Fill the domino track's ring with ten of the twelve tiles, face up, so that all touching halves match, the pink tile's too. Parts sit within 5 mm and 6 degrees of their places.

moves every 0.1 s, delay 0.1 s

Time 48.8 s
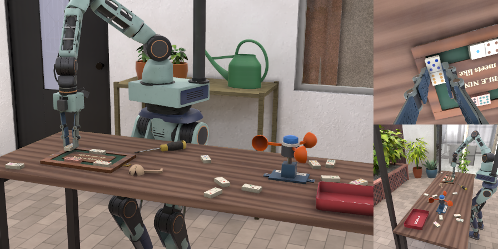C514 R394635724500600500593500463027e402501785

R500506500
hold
hold
hold
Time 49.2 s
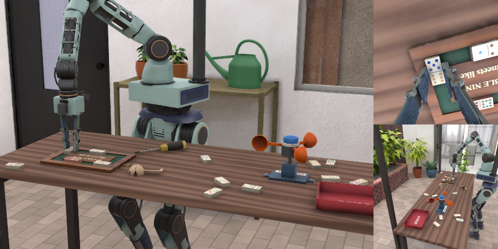C514 R394637724500600500593500463027e402503783

R500501500500500500519
hold
hold
hold
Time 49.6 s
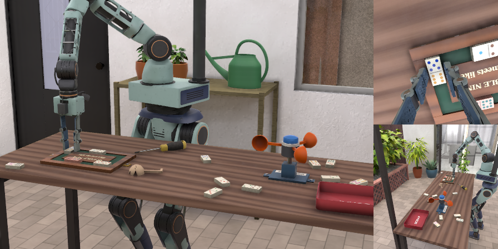C514 R394638724500600500593500463046e402503783

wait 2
R500499500
R500494500
R502487500
R511480498500498500500
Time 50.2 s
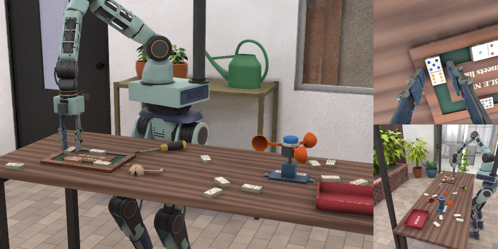C514 R394636724500600500593500463046e403501784

R523477496500497500500
R538482494500495500500
R548490493500494500500e517486490
R552496492500494500500e516490485
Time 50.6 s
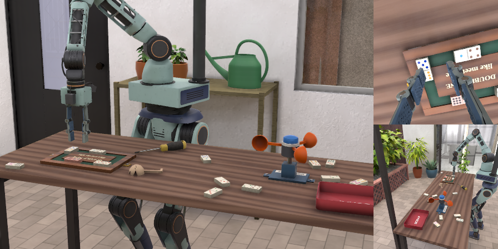C514 R404628723500600500594500467046e408495784

R553499492500493500500e517492482
R553500492501493499500
R554500492501493499500
R553500492500493500500
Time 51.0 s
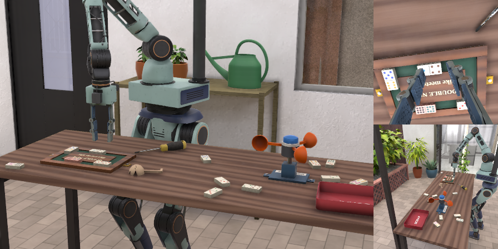C514 R427627719500600500597500477046e416491776

R553500492500494500500
R554500492500494499500e518500478
R552500492500493499500e517502479
R552500493500493499500e519503478
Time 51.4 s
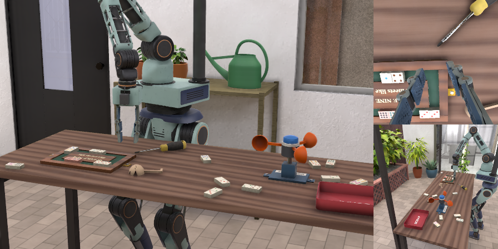C514 R451627715499600500599501486046e426489765

R553500492500493499500e521504477
R553500492500493499500e522505476
R552500492500494500500e523506477
R552500491499494500500e524508477
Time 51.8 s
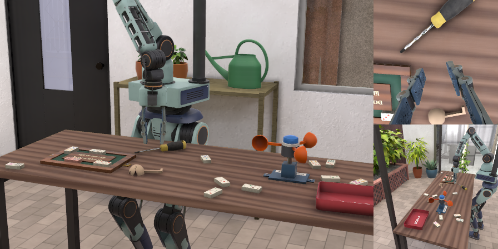C514 R474627712500600500600500497046e436491755

R552501492500493499500e525509477
R553501492500493499500e527511477
R553503492500494499500e528513478
R549505492499494499500e528515479
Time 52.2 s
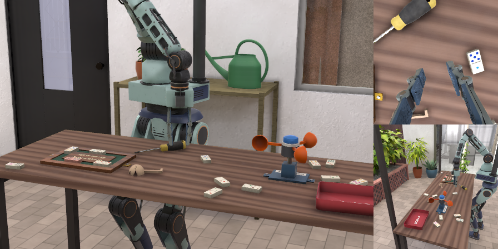C514 R498627708500600500600500507046e447495744

R542509493499494500500e525516480
R531513495500496500500
R519514497500498499500
R509510499
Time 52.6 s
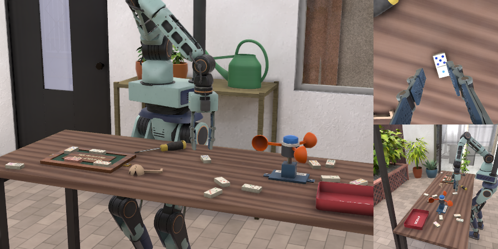C514 R517632705499600501599501515046e460504734

R502505500
hold
hold
hold
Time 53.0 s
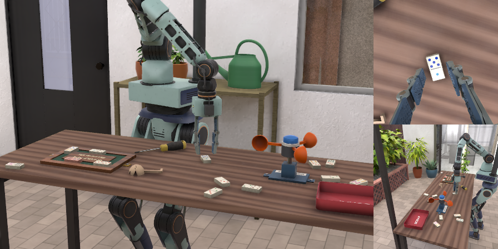C514 R519634705500600500599500516046e460504733

hold
R501507499
R501513499
R501513500
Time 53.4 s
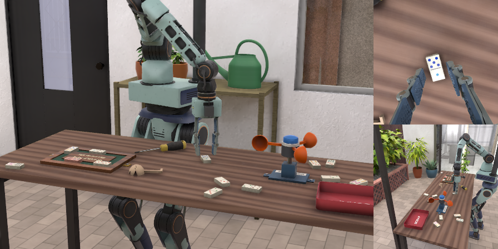C514 R519636705500600500599500516046e461505733

R500509501
R500505500
hold
R500500500
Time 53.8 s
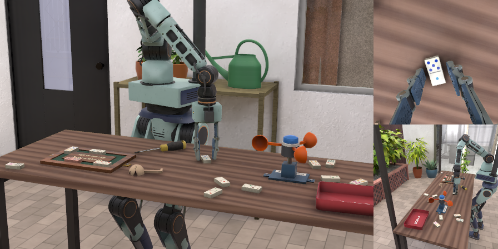C514 R519639705500600500599500516046e462507731

hold
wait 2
R500500500500500500460
R500500500500500500460
R500500500500500500460
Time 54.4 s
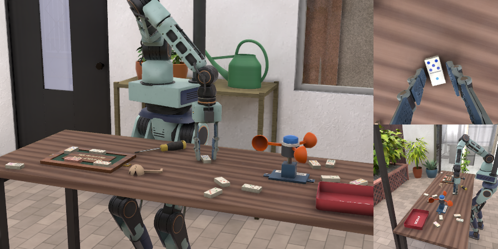C514 R519639705500600500599500516040e462507731

R500500500500500500465
hold
hold
R500497500
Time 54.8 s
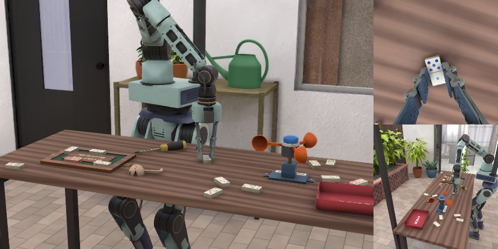C514 R519639705500600500599500516027e462507731

R500491500
R495482501500498500500
R486473502500496500500
R473473505500493500500
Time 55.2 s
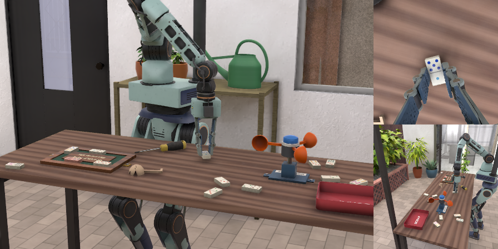C514 R516632705500600500598500519027e459502735

R458481507500489500500e465485521
R449490508501487500500e459490521
R447496508501486500500e461493521
R447499509501486501500e465494522
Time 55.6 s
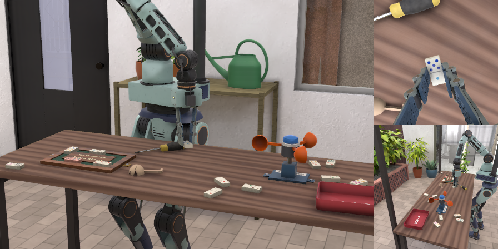C514 R498626708501600500594499534027e446497743

R447500509500486501500e466496524
R448500509500486500500
R447500509501486500500
R446500509501486501500
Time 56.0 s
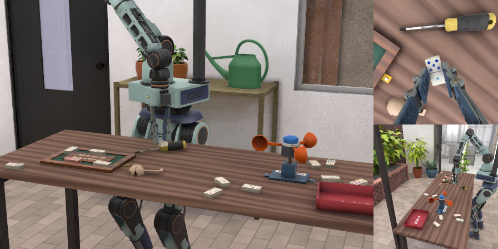C514 R475626712501600500584499554027e431495754

R446501509500486501500e470501529
R448500508500486500500e470503530
R448500508500486500500e472504530
R446500509500486501500e474506531
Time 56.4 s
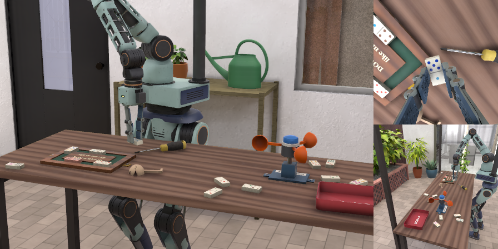C514 R451626716501600500571499570027e417495767

R446500509500486501500
R447500508500486501500
R447501508500486501500
R450503508500487500500e481513526
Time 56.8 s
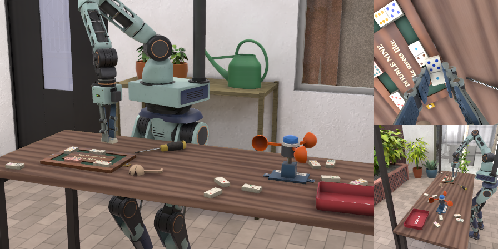C514 R427626720500600500554500584027e406498782

R453505507500487500500e482515523
R460508506500489501500e485514516
R472511505500493501500
R484511502500496501500
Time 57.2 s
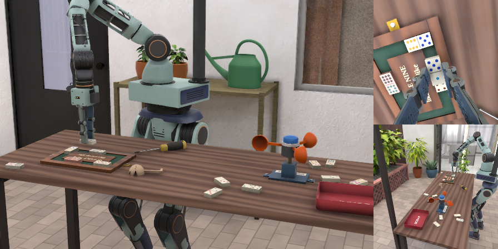C514 R408629724501600500539500592027e398505792

R494507501500498501500
R499503500
hold
hold
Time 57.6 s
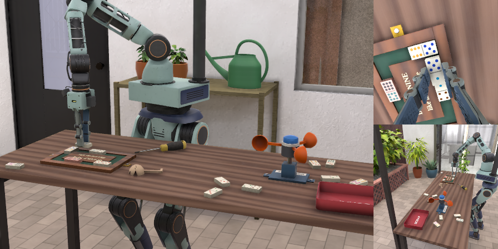C514 R405632724500600500537500593027e396507792

R501504500
R501508499
R501510499
R500509500
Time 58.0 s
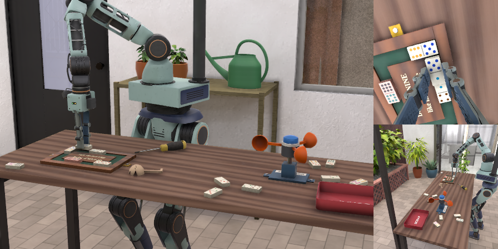C514 R405634724500600500537500593027e396508791

R500508500
R500506500
hold
hold
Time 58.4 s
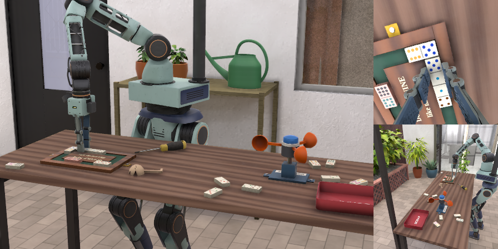C514 R405637724500600500537500593027e395510790

R500500500500500500519
hold
hold
hold
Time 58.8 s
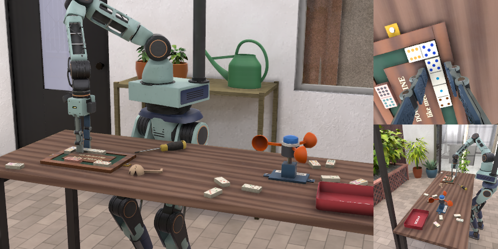C514 R405637724500600500537500593044e395510790

hold
R500495500
R498488499
R491481494500499500500
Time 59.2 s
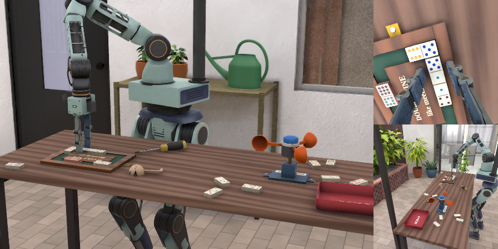C514 R405636724500600500537500593046e395509790

R481478486e499501506
R471484477500498499500
R463492471500496499500
R459497468500496500500
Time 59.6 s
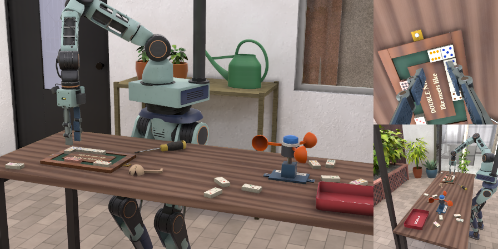C514 R393628715501600500533500594046e394512790

R459499468500497501500e492524481
R459500468500497501500e493527479
R458501468500496501500e495528477
R458502468499496501500
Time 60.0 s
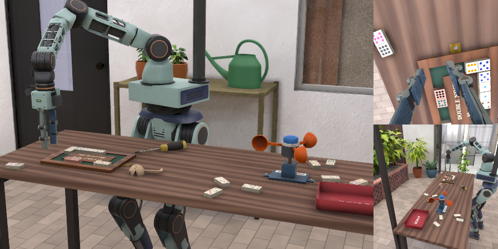C514 R377627702501600501529499596046e391521783

R459503468499497501500
R461506470500497502500
R467509474500497502500
R475511481
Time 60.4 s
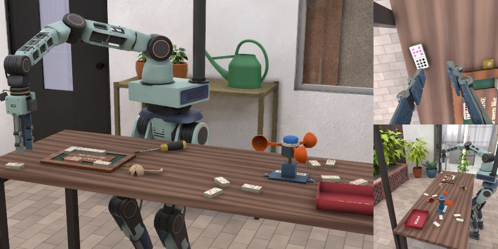C514 R360629689501600501524499597046e391535769

R483513488499499501500
R491509494
R496505498
hold
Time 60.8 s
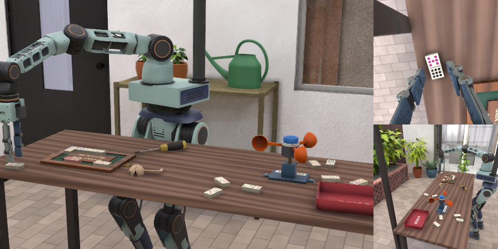C514 R354633685501600500523499597046e394544760

hold
R499500500500500501500
hold
R500501499
